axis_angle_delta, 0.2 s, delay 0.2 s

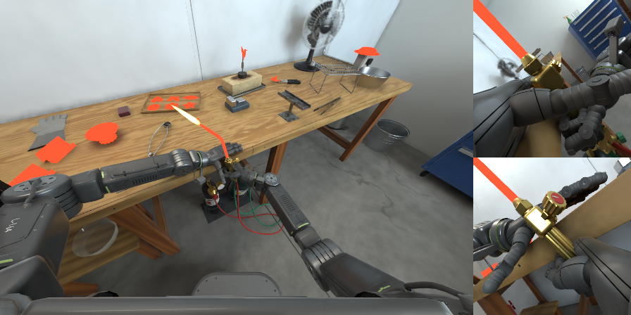R 485 69 721, -35 93 -9, 91 36 23, 0, tips 20 54 91, 17 37 54, 4 35 55, -9 32 50, -17 30 47. L 537 39 737, 26 -38 -89, -52 72 -46, 81, tips 97 8 45, 23 -120 81, 4 -129 86, -15 -122 82, -33 -103 72. Base. Head 0 49. Camera 125 0 1240, 66 0 -75, 0 -100 0

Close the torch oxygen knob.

right position: 0.0 0.0 -0.4; rotation: 0.26 0.96 -0.11 2.2; thumb: 0.1 1.0 -0.8; index: 0.0 0.1 -0.2; middle: 0.0 0.1 0.0; ring: -0.1 0.3 -0.2; little: 0.0 0.1 -0.4
left position: 0.1 0.3 -0.4; rotation: -0.97 0.23 0.03 0.4; thumb: 0.0 0.0 0.0; index: 0.0 0.0 0.0; middle: 0.0 0.0 0.0; ring: 0.0 -0.1 -0.1; little: 0.0 0.1 0.1
base: 0.0 0.0 0.0
